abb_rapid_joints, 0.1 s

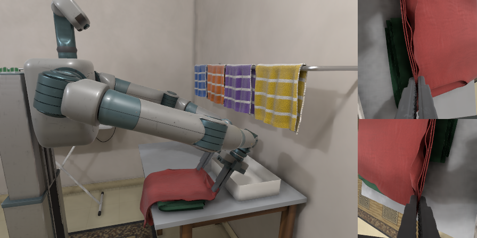R joints 73 12 -96 52 104 -96 -49, 606 -98 865, -52 1 -85, 85 0 -52, 4. L joints 74 12 -98 53 105 -95 -50, 607 110 864, -52 0 -85, -85 0 52, 5. Torso joints 798. Base. Camera 246 -884 1392, 23 94 -24, 97 -24 0
T_ROB_R: MoveAbsJ [73.5,11.6,-96.1,52.2,103.6,-95.9,-49.1], vmax, fine, tool0;
T_ROB_R: g_MoveTo 4.5;
T_ROB_L: MoveAbsJ [74.4,12.5,-98.5,52.9,105.0,-95.1,-49.8], vmax, fine, tool0;
T_ROB_L: g_MoveTo 4.6;
Set_torso [798.0];
Set_base [0.0,0.0,0.0];

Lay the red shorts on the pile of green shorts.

T_ROB_R: MoveAbsJ [72.4,9.4,-96.3,47.2,103.5,-97.0,-51.8], vmax, fine, tool0;
T_ROB_R: g_MoveTo 1.2;
T_ROB_L: MoveAbsJ [73.3,10.4,-98.6,47.9,105.1,-96.3,-52.6], vmax, fine, tool0;
T_ROB_L: g_MoveTo 2.6;
